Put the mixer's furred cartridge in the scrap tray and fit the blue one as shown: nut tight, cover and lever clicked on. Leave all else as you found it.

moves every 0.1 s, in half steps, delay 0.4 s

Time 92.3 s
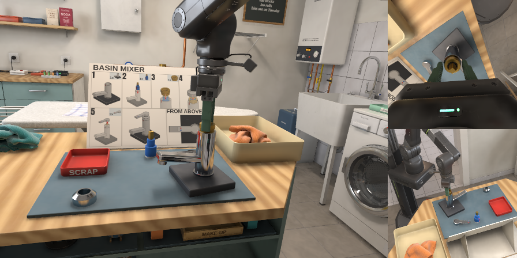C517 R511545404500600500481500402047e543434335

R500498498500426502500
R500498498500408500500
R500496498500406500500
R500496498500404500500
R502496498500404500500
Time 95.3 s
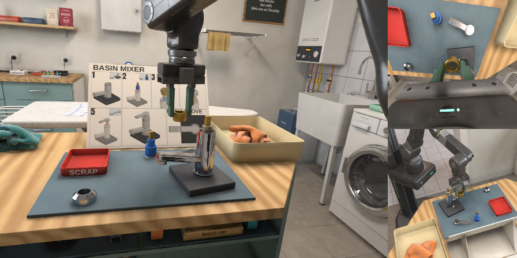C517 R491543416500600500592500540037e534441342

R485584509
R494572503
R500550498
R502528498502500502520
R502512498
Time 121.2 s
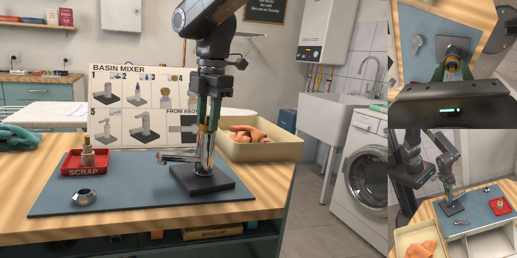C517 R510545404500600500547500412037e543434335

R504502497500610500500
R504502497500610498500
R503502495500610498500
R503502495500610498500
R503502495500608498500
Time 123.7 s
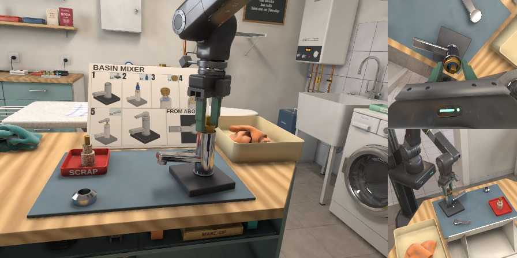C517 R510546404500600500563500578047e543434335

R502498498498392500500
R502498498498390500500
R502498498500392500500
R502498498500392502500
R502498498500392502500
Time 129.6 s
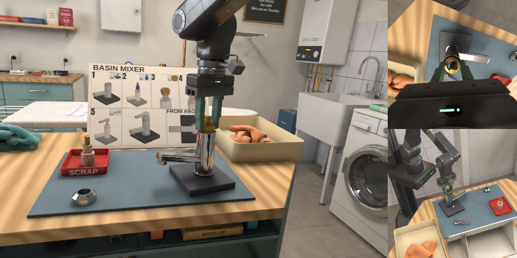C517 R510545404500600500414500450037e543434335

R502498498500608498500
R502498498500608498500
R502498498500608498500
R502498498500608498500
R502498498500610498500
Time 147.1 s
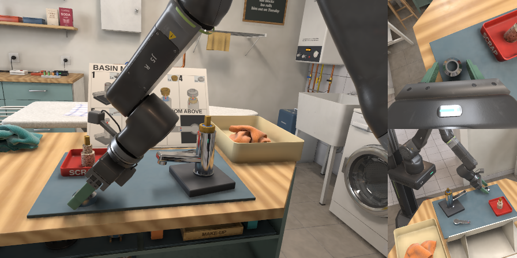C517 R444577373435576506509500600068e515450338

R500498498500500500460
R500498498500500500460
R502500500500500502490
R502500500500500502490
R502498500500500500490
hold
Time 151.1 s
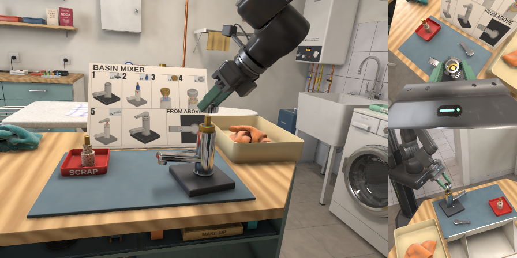C517 R509532405446575538558500582045e562425316

R500534500
R502538498
R502534498
R500526498
R500522498
R502520498
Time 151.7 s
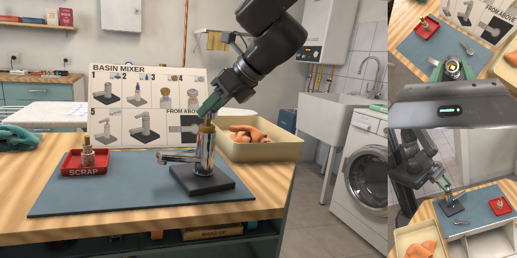C517 R509537405446575538558500582045e561426320

R502520498498500500500
R500524498
hold
hold
R500510498
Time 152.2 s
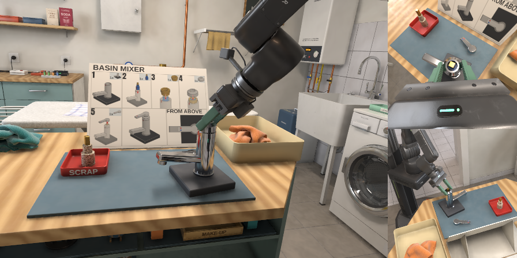C517 R509544405446575538558500582045e558427325

R500500498
R500496498
hold
hold
R500498498
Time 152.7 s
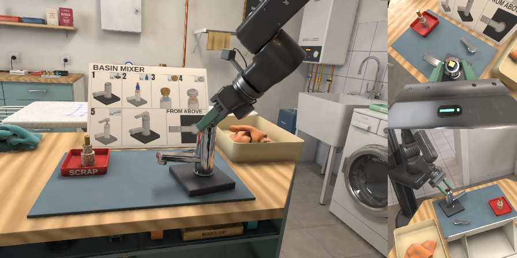C517 R509544405445574538558501582045e559427326

R500500498500500500523
hold
hold
hold
hold
hold
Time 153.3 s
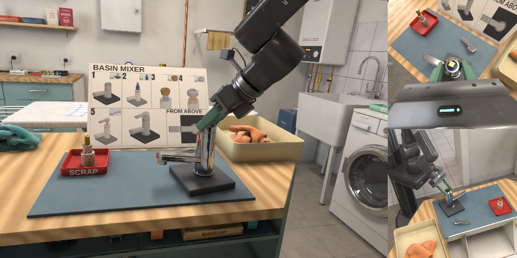C517 R509544405446575538558500582045e558427325

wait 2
R500476500
R497454509502498502497
R490444536509498503500
R484446570513496502500
R480466589510492500497
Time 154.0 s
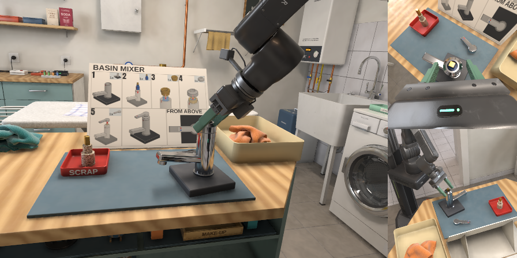C517 R509544405446575537558501582068e558427325

R479492595508492497496
R480528589501490494500
R483556574496488491500
R487578553492486489500
R492592534488486488500
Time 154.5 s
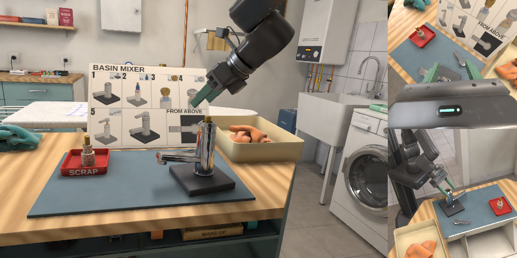C517 R505532421444572540554495584061e559428327

R497598519486488488500
R499596508486490488500
R500576500488492492500
R499552496493494495500
R501526496497498496500
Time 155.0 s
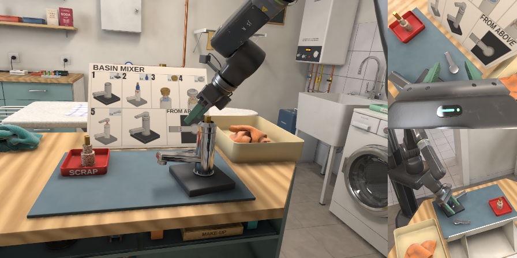C517 R501551438447580527543497590061e549440351

hold
hold
hold
hold
hold
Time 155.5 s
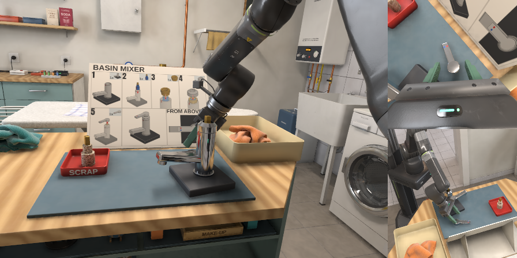C517 R501567438451585518537502593061e544451363

hold
R502496498
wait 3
R502514498
R502528498
R502534498500502500500
R501532496
R501528496
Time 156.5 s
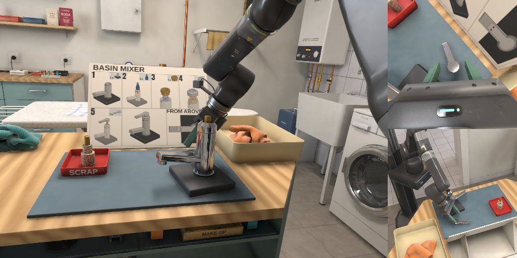C517 R501567438451585518538502593061e544451362

R502522498
R500512498
hold
hold
R502498498500500500460
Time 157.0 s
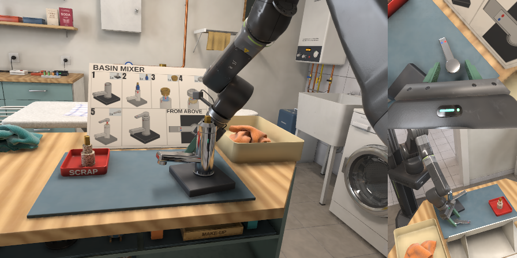C517 R502576438451585519538502592061e543455367

R502498498500500500460
R500498498500500500460
hold
hold
R502498498500500500460
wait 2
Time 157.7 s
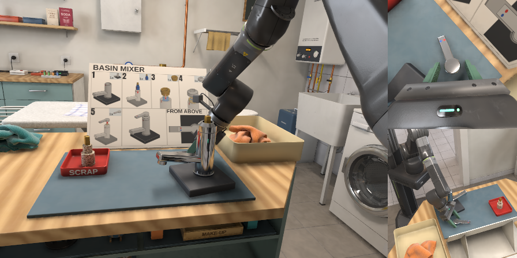C517 R502578438451585518538502592061e542456368

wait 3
R499480496
R499458496502498502500
R501432492503490504500
R502412487503484504500
R502402479501478506500
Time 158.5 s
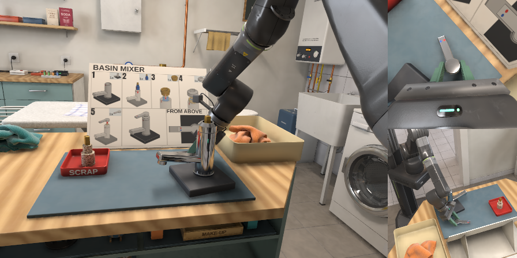C517 R502577438451586518538502592039e542456368

R504400469501474508500
R509402458502470510500
R510406445502468510500
R512416433502468510500
R515426424500468510500
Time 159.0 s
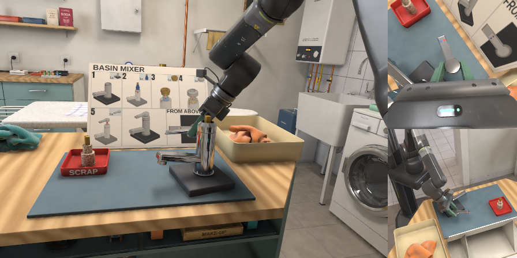C517 R502556435446583513525501597039e547447359

R519444413500472510500
R520464409499476508500
R517486424499482506500
R511504447499490504500
R507508472
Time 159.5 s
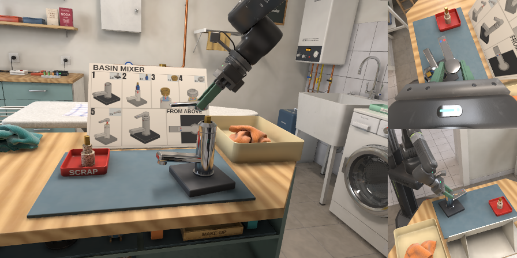C517 R506533418437578497496501600039e556436345

R503502491500498500500
hold
hold
R501508496
R501518496500502500500
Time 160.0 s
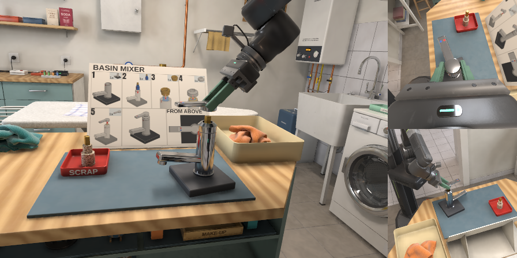C517 R509531404435575490485500599039e560431335

R500522498
R500520498
R500520498
R502518498
R502516498
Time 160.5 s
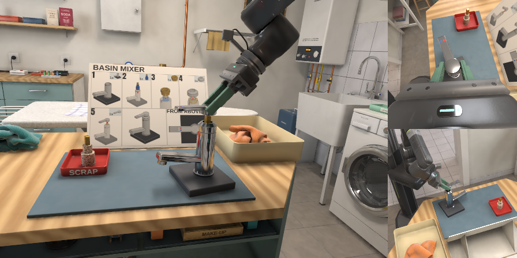C517 R509534403435575490485501599039e560431337

R500520498
R500520498
R500520498
hold
hold
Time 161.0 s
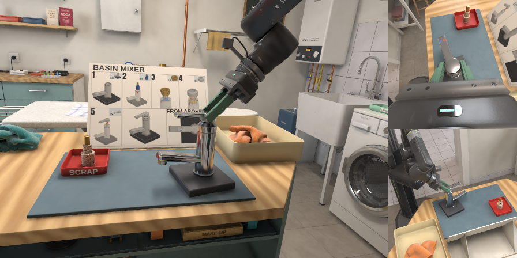C517 R509538404434575490485500599039e559432339

R500508498
R500498498
R500496498
R500494498
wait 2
R500496498
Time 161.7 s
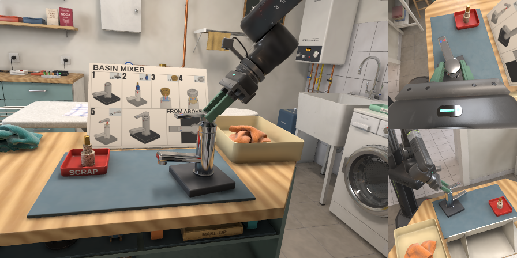C517 R509538404435575490485500599039e559433339

R500498498500500500521
hold
hold
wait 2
R502500498
hold
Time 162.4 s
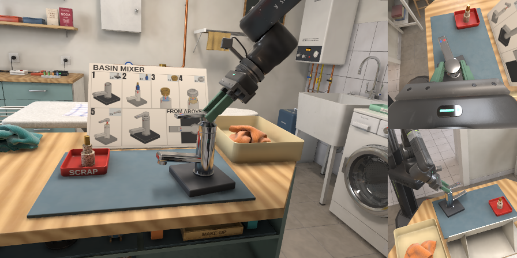C517 R509538404435575490485500599040e559432339

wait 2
R502480498500500500508
R508458499500500500524
R524440500
R539430503500500500530
R554432506
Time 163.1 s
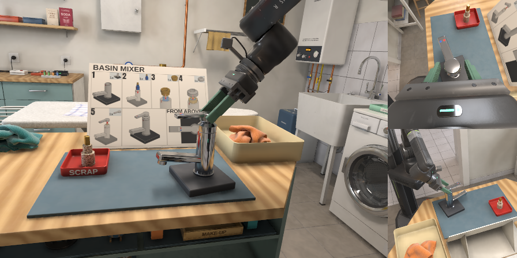C517 R509538404435575490485501599060e559432339

R562444507
R554462505
R539478503
R520490500
R506496499
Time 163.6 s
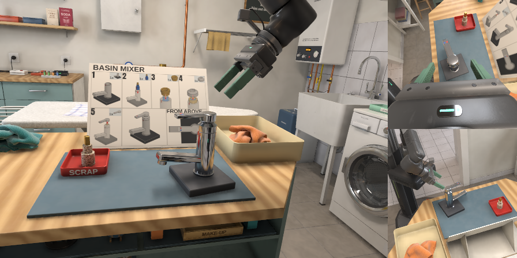C517 R519521405435575490485501599090e564429332

hold
hold
hold
hold
hold
R498500498
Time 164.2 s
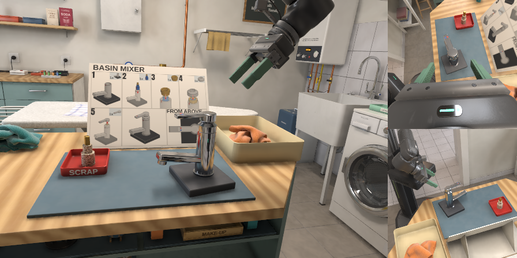C517 R526517406435575490485501599090e567428330

hold
hold
hold
hold
hold
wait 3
